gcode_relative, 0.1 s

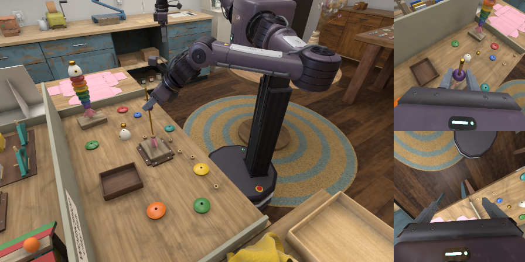R 460 -220 308, 1 -1 -100, -1 100 -1, 110. L 523 339 228, 66 -25 -71, -34 -94 1, 31. Camera 434 1018 626, -10 -78 -61, -99 12 0

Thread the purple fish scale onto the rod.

T2 G91 G1 X0.3 Y0.2 Z-22.4 A0.0 B0.0 C0.0 S27.3
